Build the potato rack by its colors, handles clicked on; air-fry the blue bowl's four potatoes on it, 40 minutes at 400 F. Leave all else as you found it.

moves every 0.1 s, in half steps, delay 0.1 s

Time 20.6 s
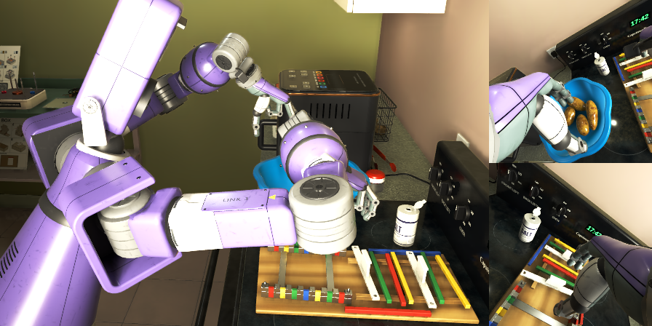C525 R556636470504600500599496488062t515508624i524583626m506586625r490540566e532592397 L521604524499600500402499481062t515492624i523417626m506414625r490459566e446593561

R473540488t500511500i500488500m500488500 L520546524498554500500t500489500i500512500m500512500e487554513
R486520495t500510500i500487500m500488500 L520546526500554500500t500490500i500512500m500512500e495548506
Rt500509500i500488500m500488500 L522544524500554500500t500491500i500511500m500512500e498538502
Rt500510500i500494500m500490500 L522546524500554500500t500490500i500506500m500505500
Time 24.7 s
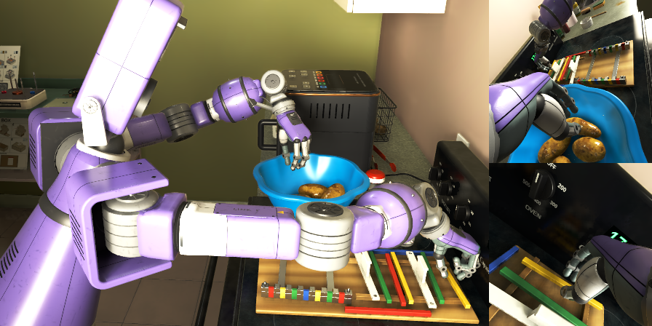C525 R618665459505600500600495499016t515531624i524562625m506562625r490540566e535606410 L534631538500600499442500582017t515469625i524437626m506437626r490460566e455609555

R500510500
hold
R500502500
Rt500502500i500498500m500497500
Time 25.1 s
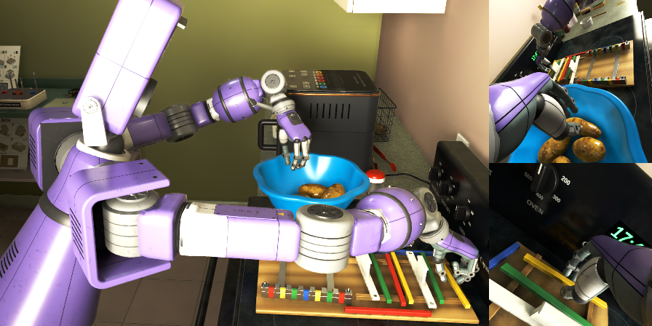C525 R618666459505600500600495499016t515531624i524562625m506562625r490540566e535607410 L534631538500600500442500582017t515469625i524437626m506437626r490460566e455609555

Rt500505500i500496500m500495500
Rm500495500
Rt500504500i500496500m500494500
Rt500499500i500496500m500499499
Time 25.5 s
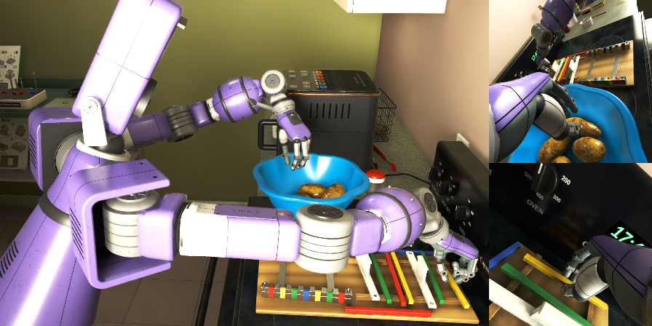C525 R618666459505600500600495499008t515535625i524558625m506557626r490540566e535607410 L534631538500600500442500582017t515469625i524437626m506437626r490460566e455609555

Ri500496500m500500499
Rt500504499i500500499m500497499
Rt501511497i499499499m500494498r500501498
Rt501516495i499496498m500492497r500500497
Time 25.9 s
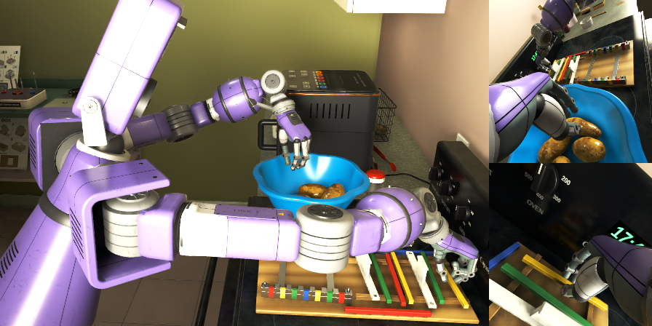C525 R618666459505600500600495499007t515535624i524557625m506556625r490540566e535607410 L534631538500600500442500582017t515469625i524437626m506437626r490460566e455609555

Rt501516495i499494498r500500497
Rr500500497
Rt501514495m499492496r500500497
R500498500r500500497
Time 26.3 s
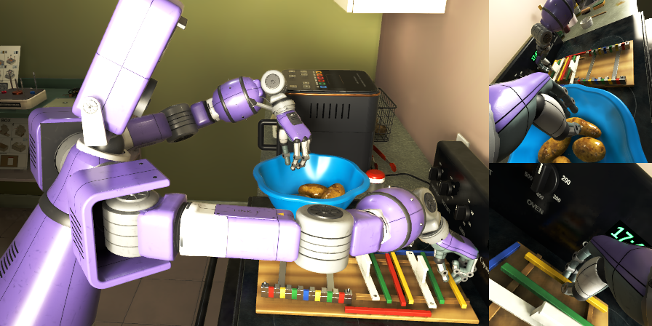C525 R618666459505600500600495499005t516536624i524557625m507556625r490540562e535607410 L534631538500600500442500582017t515469625i524437626m506437626r490460566e455609555

R500484500r500501497
R500462500
R498432500r500501497
R490414501
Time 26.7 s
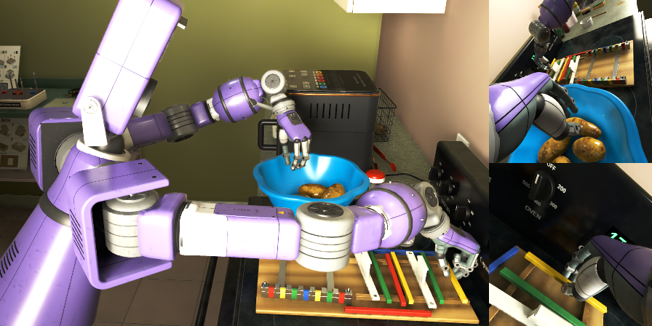C525 R618659459505600500600495499005t516536624i524557625m506556625r490541558e535604409 L534631538500600500442500582017t515469625i524437626m506437626r490460566e455609555

R455432506500502500500
R415464511498504500500r500501499e493468447
R390490512
R384496514500504502500
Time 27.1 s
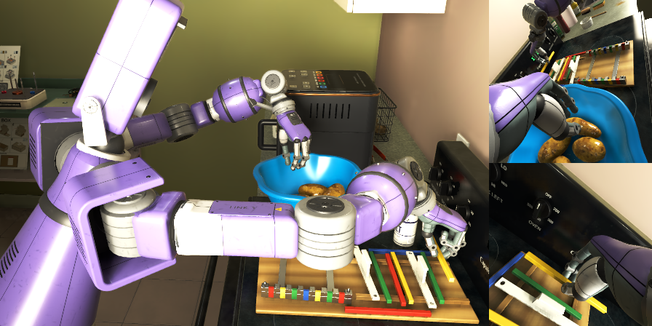C525 R604650461506600500600494498005t516536624i524557625m506556625r490542556e533598399 L534631538500600499442500582017t515469625i524437626m506437626r490460566e455609555

R384502514502504502500
R384502516500506502500
R382502516
R384500516500504502500e497494490
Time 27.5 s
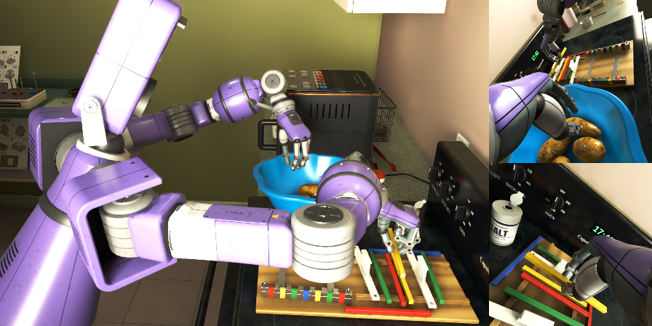C525 R580650464506600500600494494005t516536624i524557625m506556625r490543556e532598393 L534631538500600499442500582017t515469625i524437626m506437626r490460566e455609555

R384502514500504502500e500494502
R384502514500504502500e503496512
R384502516500504502500e506498523
R382502516500504502500e507496531
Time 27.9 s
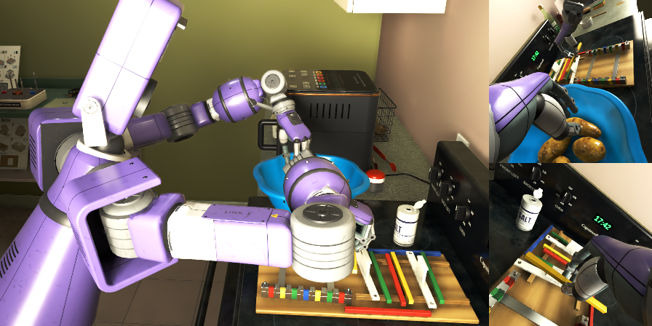C525 R557650467506600500599494492005t516536624i524557625m506556625r490543556e532597394 L534632538500600499442500582017t515469625i524437626m506437626r490460566e455609555

R384500516500504502500e508494545
R386504516500504502500e509484557
R394518515500504504500e508480565
R413526512500504502500e507470563
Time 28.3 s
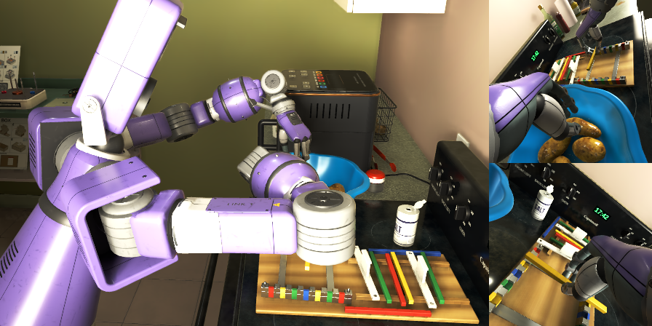C525 R534651470506600500599494489005t516536624i524557625m506556625r490543556e534594404 L534632538500600500442500582017t515469625i524437626m506437626r490460566e455609555

R445536507e501476552
R478538502e499484530
R498528500
hold
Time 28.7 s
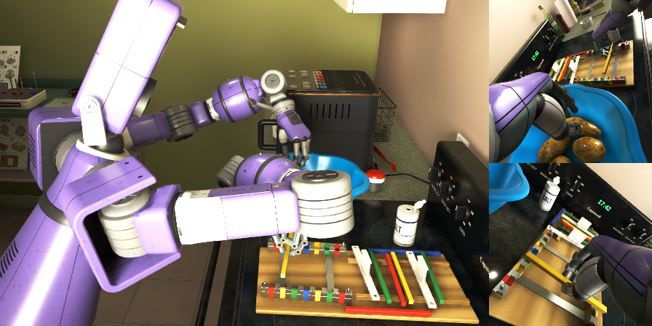C525 R527657471506600500599494488005t516536624i524557625m506556625r490543556e534591411 L534631538500600500442500582017t515469625i524437626m506437626r490460566e455609555

Rt500513496m499491496r500501499
hold
R500500500
R498508500500496500500
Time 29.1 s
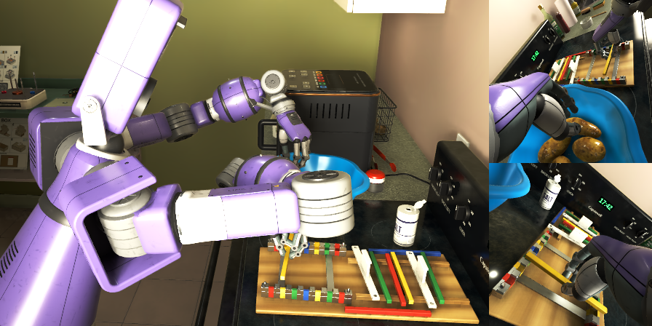C525 R527657471505600500599495488005t515535624i524557625m506555625r490543555e534591411 L534631538500600500442500582017t515469625i524437626m506437626r490460566e455609555

R494514499500492500500
R494518499500490500500
R494518499500490500500
R496518500
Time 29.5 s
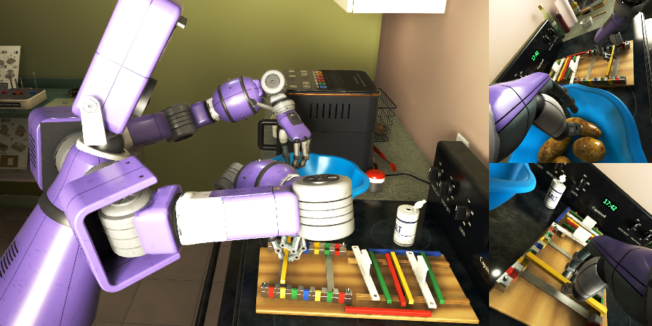C525 R526661471505600500600495494005t515535624i524557625m506555625r490543555e534593410 L534631538500600500442500582017t515469625i524437626m506437626r490460566e455609555

R498518500
R498516502
R498514502t500511497i499496499m500494497
R500508500t500504499i500499500m500498499
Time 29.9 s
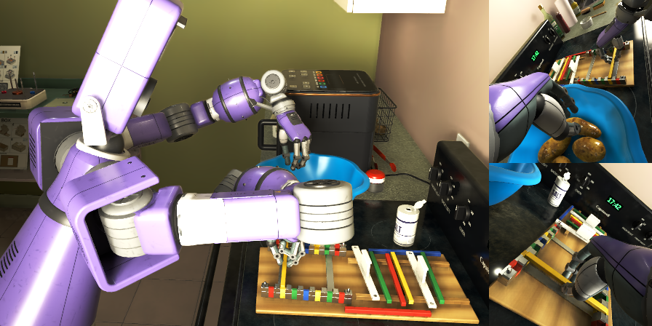C525 R526664471506600500600494495006t515535624i524557625m506555625r490543555e535595411 L534631538500600500442500582017t515469625i524437626m506437626r490460566e455609555

Rt500499500i500501500m500501500
Rt500499500i500501500
R500500500t500498500i500502500m500502500
Rt500498500i500503500m500502500
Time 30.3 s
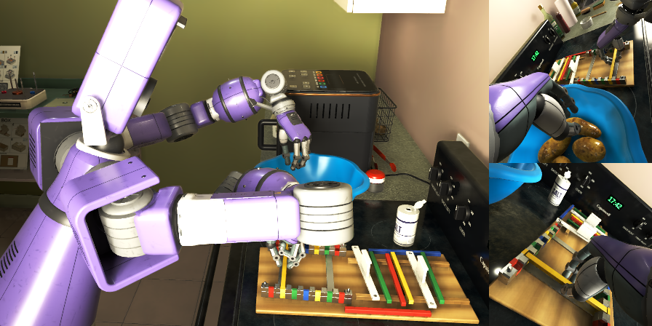C525 R526665471505600500600495495010t515533625i524558625m506557626r490543555e535596411 L534631538500600500442500582017t515469625i524437626m506437626r490460566e455609555

Rt500497500i500503500m500503500
Rt500498500m500505500r500499503
Rr500497506
Ri500501500r500497506
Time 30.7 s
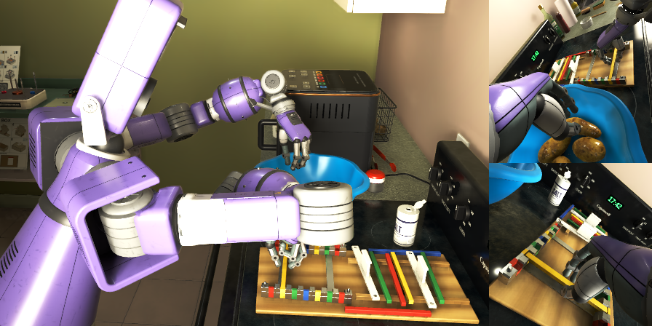C525 R526665471505600500600495495016t515531625i524561625m506562626r490542558e535596411 L534631538500600500442500582017t515469625i524437626m506437626r490460566e455609555

Rr500498506
Rr500500505
R500498500
R500496500r500500502
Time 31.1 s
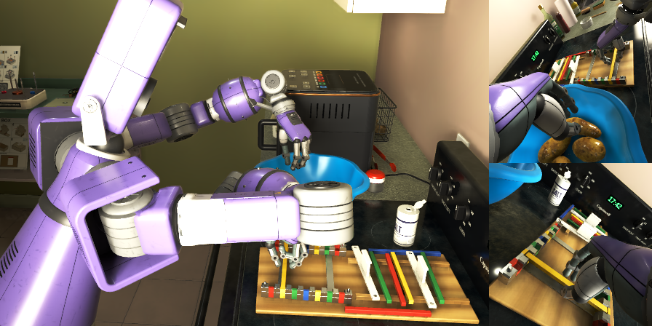C525 R526664471505600500600495495017t515531625i524562625m506563626r490540565e535596411 L534631538500600500442500582017t515469625i524437626m506437626r490460566e455609555

R500494500t500501500
hold
hold
hold
R500484500
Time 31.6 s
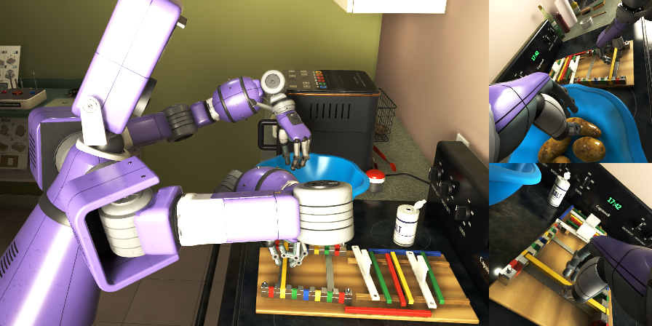C525 R526664471505600500600495495016t515532625i524562625m506563626r490540566e535595410 L534631538500600500442500582017t515469625i524437626m506437626r490460566e455609555

R502464500e497470494
R514440499
R532432499
R566452500
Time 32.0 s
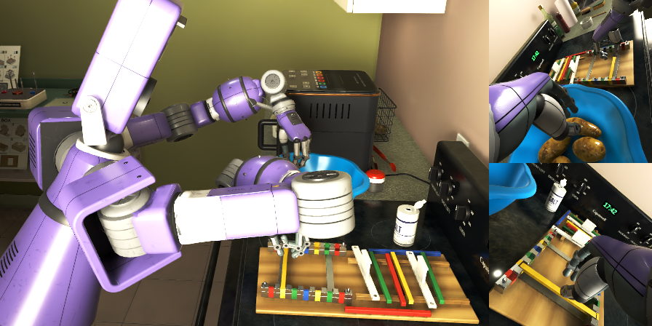C525 R529653471505600500600495495016t515532625i524562625m506563626r490540566e533589407 L534631538500600499442500582017t515469625i524437626m506437626r490460566e455609555

R596482500498502500500
R614498500
R618500500500502500500e496502472
R617500498e498500482
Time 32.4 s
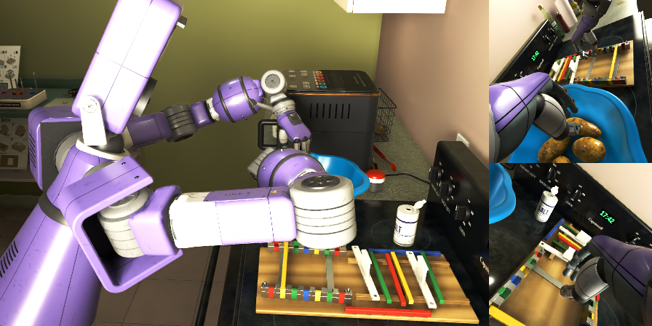C525 R550651471505600499600495494016t515532625i524562625m506563626r490540566e532589399 L534631538500600500442500582017t515469625i524437626m506437626r490460566e455609555

R615500498
R616498500500502498500
R616500500
R614502500500502498500e504506518
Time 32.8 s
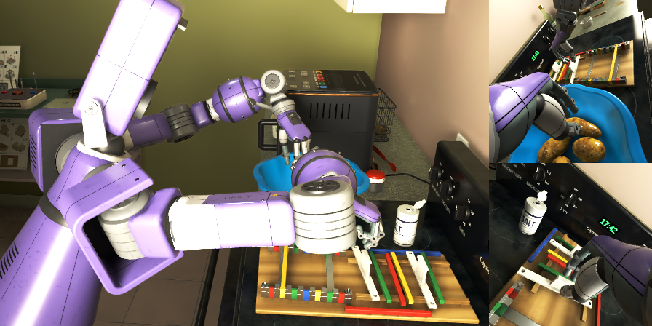C525 R574651471504600499600496492016t515532625i524562625m506563626r490540566e533590399 L534631538500600500442500582017t515469625i524437626m506437626r490460566e455609555

R616502500e506506529
R614502500e507510537
R614506500500502498500e508512549
R596526500
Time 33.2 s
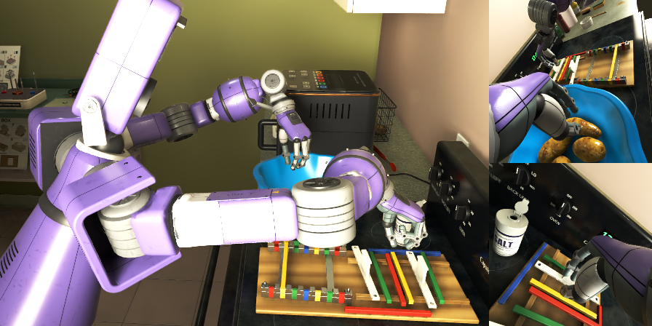C525 R600652470504600499600496491016t515532625i524562625m506563626r490540566e534592407 L534631538500600500442500582017t515469625i524437626m506437626r490460566e455609555

R578546501
R550552500
R526544500
R510528501
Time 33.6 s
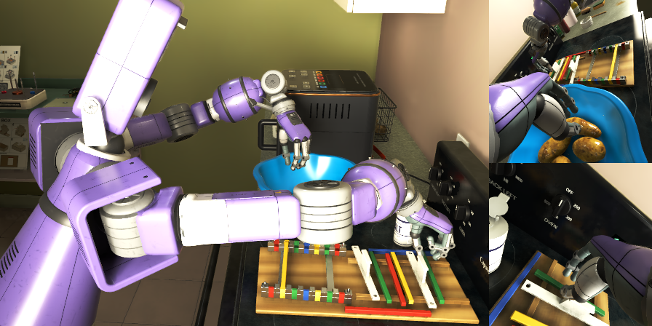C525 R609660470505600499599495491016t515532625i524562625m506563626r490540566e535598414 L534631538500600500442500582017t515469625i524437626m506437626r490460566e455609555

hold
hold
hold
hold
R500510500500502500500
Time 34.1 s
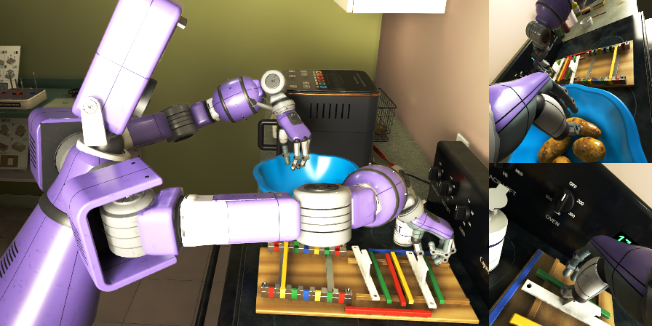C525 R609661470505600499599495491016t515532625i524562625m506563626r490540566e535599415 L534631538500600500442500582017t515469625i524437626m506437626r490460566e455609555

R502520500500504500500
R502522500
R502518500
R500514498
